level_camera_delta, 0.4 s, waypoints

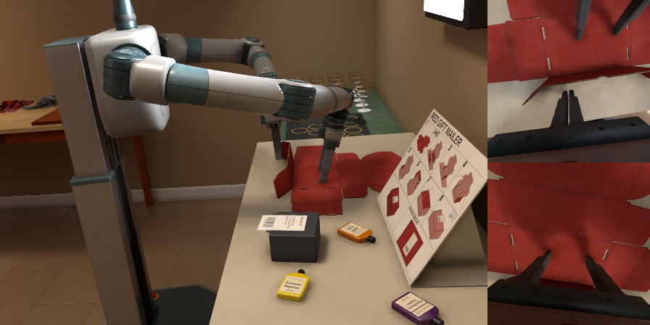R 198 614 1441, -26 97 3, -11 0 -99, 88. L 64 581 1557, 4 100 -7, -12 -6 -99, 4. Base. Camera 632, -4 36 93, 99 11 0

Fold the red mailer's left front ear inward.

R499510500500500500501 L494527557495500507496 B500500500
